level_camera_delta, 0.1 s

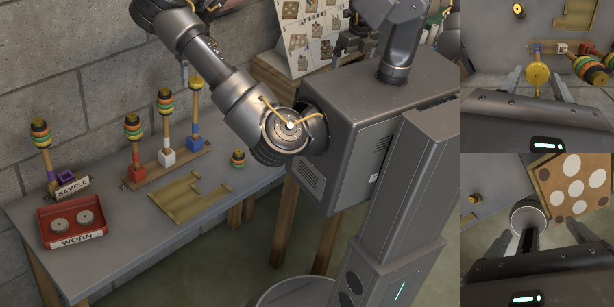R 399 805 1267, 0 100 0, 87 0 49, 110. L -48 853 1240, 0 100 0, -88 0 -47, 59. Base. Camera 1850, 4 68 74, 100 -6 0

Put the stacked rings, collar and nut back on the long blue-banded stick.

R500500500500500500500 L500477500500504500500 B500500500
